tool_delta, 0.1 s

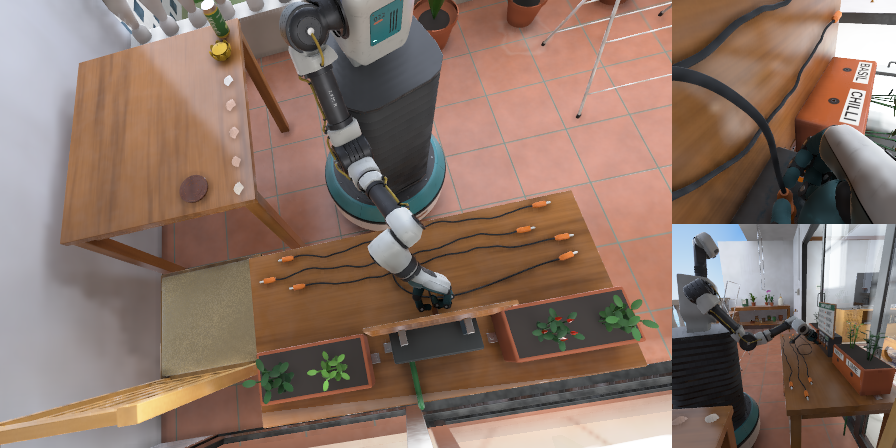R 84 974 97, 4 63 -77, 98 13 16, 3, tips 17 34 106, 18 61 108, 6 44 73, -10 40 66, -22 39 60. Base. Camera 1020, -16 93 33, 99 17 0

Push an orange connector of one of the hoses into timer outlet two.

R500500500500500500497t500500500i500496499m500500500r500500500l500500500 B500500500
